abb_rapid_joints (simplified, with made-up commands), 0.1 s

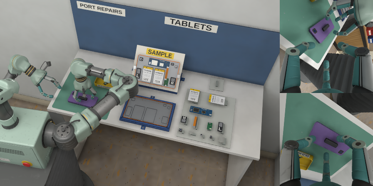R joints 95 40 -93 119 126 -107 30, 428 -165 59, 1 -1 -100, 12 99 -1, 63, tips 0 -40 146, 34 19 147, -34 19 147. L joints 43 19 -27 112 -131 117 -72, 418 -6 91, -16 -78 -60, -12 -59 80, 69, tips 0 43 147, 37 -21 147, -37 -21 147. Torso joints 257. Base. Camera -597 -644 1499, 60 10 -79, 17 -99 0
T_ROB_R: MoveAbsJ [94.6,40.1,-93.1,119.3,126.3,-107.3,30.0], v10, fine, tool0;
T_ROB_R: g_MoveTo 63.2;
T_ROB_R: Set_thumb [0.0,-40.4,146.5];
T_ROB_R: Set_index [34.3,19.4,146.8];
T_ROB_R: Set_middle [-33.8,19.3,147.0];
T_ROB_L: MoveAbsJ [43.5,18.8,-27.4,112.4,-131.0,117.3,-72.4], v10, fine, tool0;
T_ROB_L: g_MoveTo 69.2;
T_ROB_L: Set_thumb [0.0,42.8,146.6];
T_ROB_L: Set_index [36.6,-21.4,146.8];
T_ROB_L: Set_middle [-36.8,-21.5,146.6];
Set_torso [257.2];
Set_base [0.0,0.0,0.0];

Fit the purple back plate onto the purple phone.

T_ROB_R: MoveAbsJ [102.3,38.6,-96.0,120.1,134.2,-111.0,33.6], v400, fine, tool0;
T_ROB_R: g_MoveTo 69.2;
T_ROB_R: Set_thumb [0.0,-43.2,146.3];
T_ROB_R: Set_index [37.4,21.0,146.7];
T_ROB_R: Set_middle [-36.9,20.9,146.9];
T_ROB_L: MoveAbsJ [43.5,19.1,-27.1,112.9,-130.6,117.6,-72.1], v40, fine, tool0;
T_ROB_L: g_MoveTo 69.5;
T_ROB_L: Set_thumb [0.0,43.2,146.6];
T_ROB_L: Set_index [36.7,-21.7,146.8];
T_ROB_L: Set_middle [-37.0,-21.7,146.7];
Set_base [0.0,-0.1,0.0];
